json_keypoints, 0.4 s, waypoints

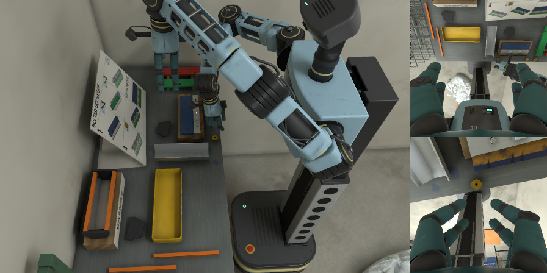R 313 -156 106, -24 5 -97, -19 -98 0, 36, tips 19 -26 131, 19 26 131, -19 26 131, -19 -25 131. L 475 17 544, 0 0 -100, 0 -100 0, 112, tips 19 66 131, 19 -66 131, -19 -66 131, -19 66 131. Base. Camera 417 683 1125, -4 -60 -80, -100 5 1
{"right": {"points": [342.2, -161.9, 222.8, 318.7, -128.3, 106.6, 307.8, -183.2, 106.4], "thumb": [19.1, -26.1, 131.0], "index": [18.6, 26.1, 131.0], "middle": [-18.6, 25.7, 130.6], "ring": [-18.6, -25.4, 131.0]}, "left": {"points": [475.1, 17.3, 663.8, 474.8, -48.5, 543.8, 474.7, 83.2, 543.9], "thumb": [18.6, 66.1, 131.0], "index": [18.6, -66.1, 131.0], "middle": [-18.6, -66.1, 131.0], "ring": [-18.6, 66.1, 131.0]}, "base": [0.0, 0.0, 0.000]}

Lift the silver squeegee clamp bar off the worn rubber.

{"right": {"points": [356.3, -204.5, 225.9, 369.3, -167.0, 109.3, 318.8, -190.5, 109.4], "thumb": [19.2, -25.9, 130.9], "index": [18.6, 26.3, 130.9], "middle": [-18.6, 25.1, 130.6], "ring": [-18.6, -25.1, 131.0]}, "left": {"points": [475.3, 16.3, 663.8, 475.0, -49.3, 543.7, 474.9, 82.4, 543.9]}, "base": [0.1, -0.1, 0.000]}
